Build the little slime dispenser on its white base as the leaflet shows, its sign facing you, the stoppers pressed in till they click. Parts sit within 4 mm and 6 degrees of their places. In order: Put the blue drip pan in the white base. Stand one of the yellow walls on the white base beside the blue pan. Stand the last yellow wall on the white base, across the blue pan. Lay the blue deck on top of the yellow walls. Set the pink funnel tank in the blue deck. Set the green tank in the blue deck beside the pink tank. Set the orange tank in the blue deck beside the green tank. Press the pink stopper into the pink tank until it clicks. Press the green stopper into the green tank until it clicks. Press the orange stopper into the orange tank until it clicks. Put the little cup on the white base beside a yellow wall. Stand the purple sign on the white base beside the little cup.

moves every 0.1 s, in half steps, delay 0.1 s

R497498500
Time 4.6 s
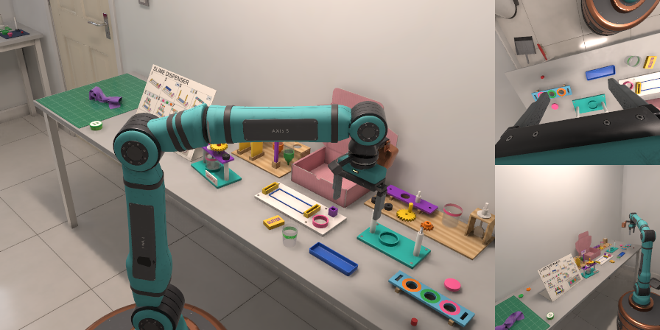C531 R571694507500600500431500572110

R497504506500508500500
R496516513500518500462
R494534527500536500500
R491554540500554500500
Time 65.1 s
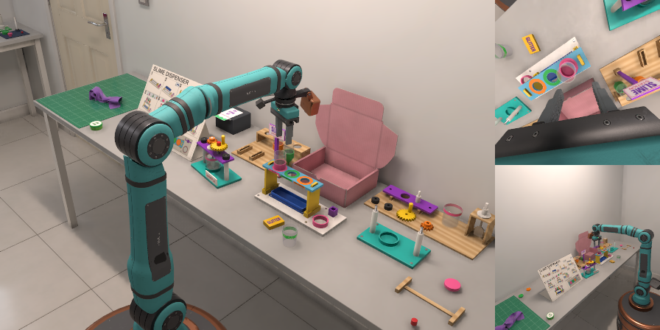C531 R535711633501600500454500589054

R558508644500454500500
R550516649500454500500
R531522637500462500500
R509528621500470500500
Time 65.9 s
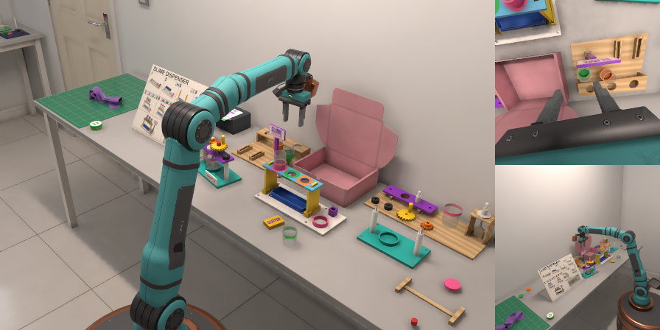C531 R545718674500600500423500564058

R492572512
R497554502
R499536498
R500520497
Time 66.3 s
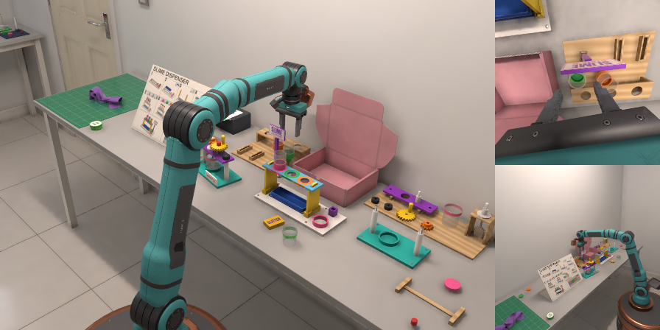C531 R544731677500600500422500562058

R500510497
R499502498
hold
hold
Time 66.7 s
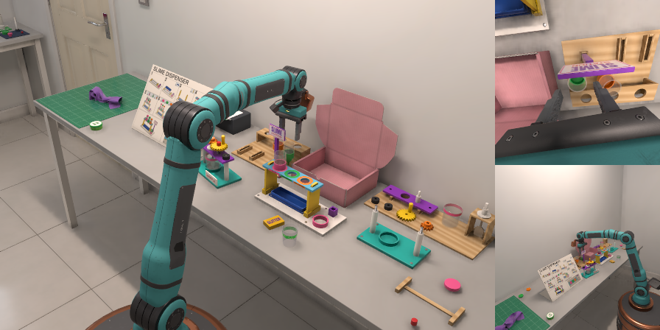C531 R544734677500600500422500562058

hold
R500518497
R499538496
R499558496
R498566497
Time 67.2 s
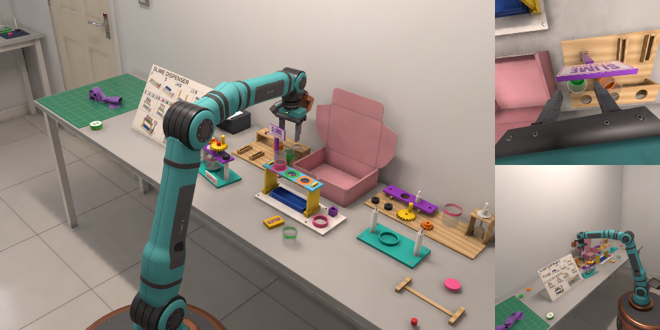C531 R543736677500600500422500562058

R499558498
R499546498
R499528498
R500516497
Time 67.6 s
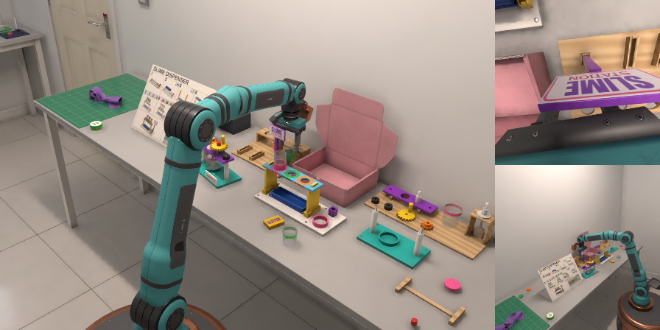C531 R543746677500600500422500562058

hold
hold
R499498498
hold
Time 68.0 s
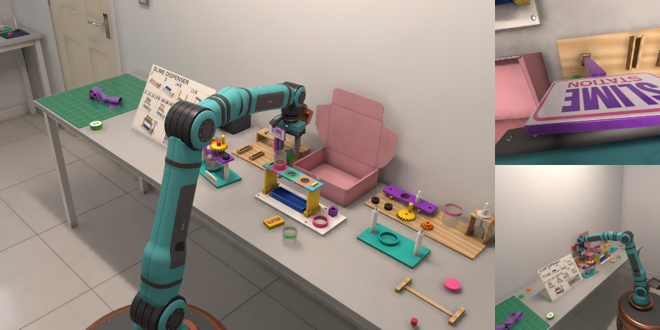C531 R543749677500600500422500562058

hold
R499498498500498500480
hold
hold
R500498497500500500496
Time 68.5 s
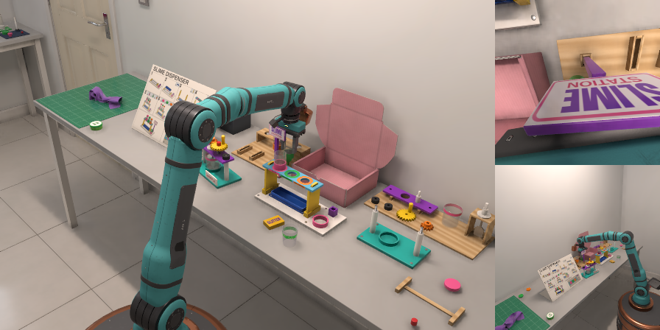C531 R543749677500600500421500562041

R500486497
R500466497
R500430497
R502394493
R508366484500498500500
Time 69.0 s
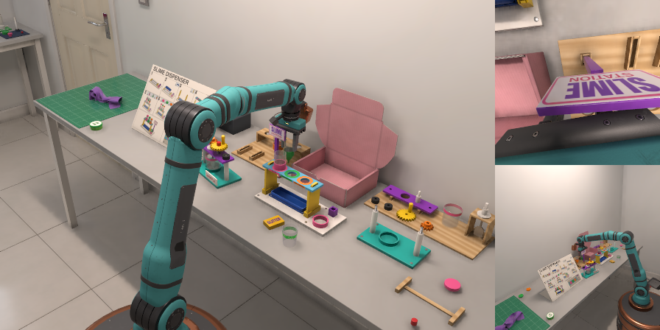C531 R543745677500600500421500562041

R516350475500496500500
R528358458500494500500
R541380438500490500500
R542406413500480500500
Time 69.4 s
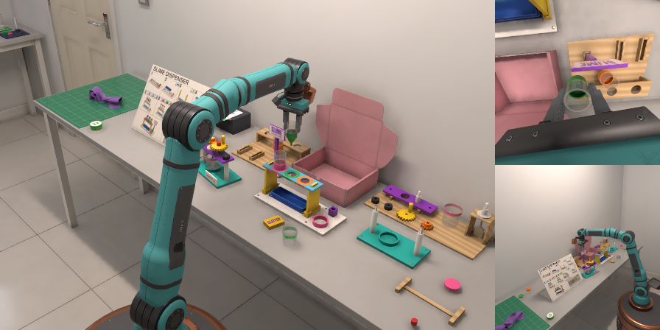C531 R546722674500600500420500561041

R534428385500466500500
R514440363500452500500
R495450349499440498500
R477458347499432498500
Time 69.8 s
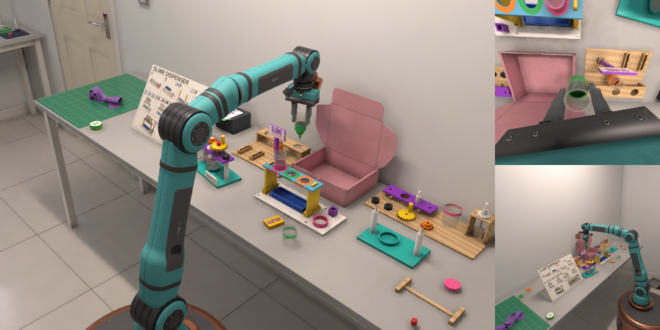C531 R552709658500600500412500547041

R465466347499428498500
R458478352498426501500
R455494356498428500500
R458520375498436500500
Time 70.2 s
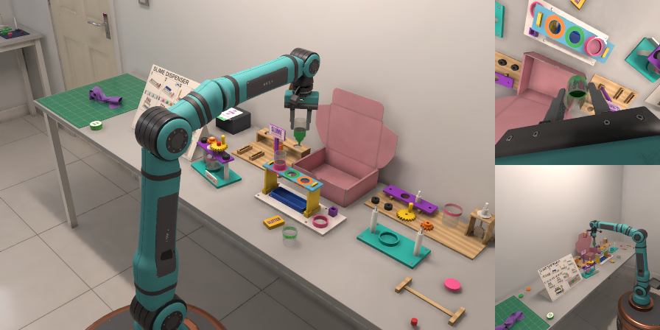C531 R547703633501600500400500510041

R467548402500450500500
R479568433500466500500
R488578463
R493570484
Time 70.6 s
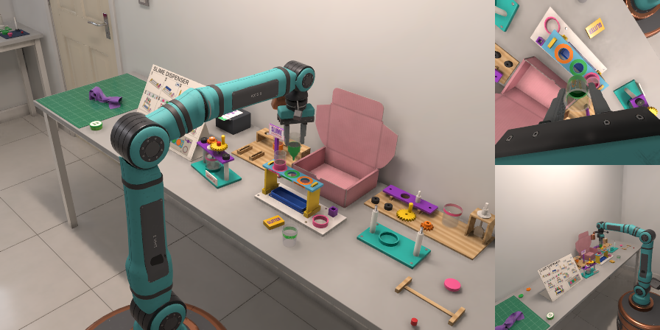C531 R542709616500600500402501478041

R497556495
R498538500
R498522500
R498510500500500500500
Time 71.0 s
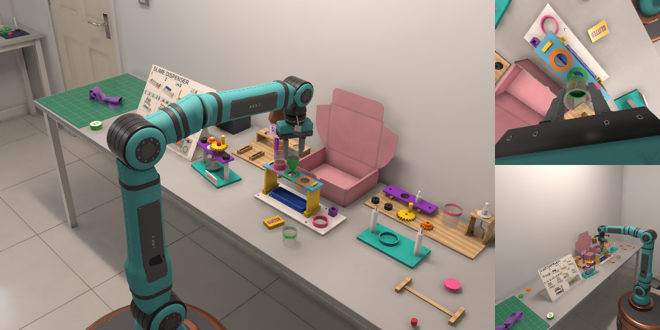C531 R541720614500600500403500475041

hold
R499500498
hold
hold
hold
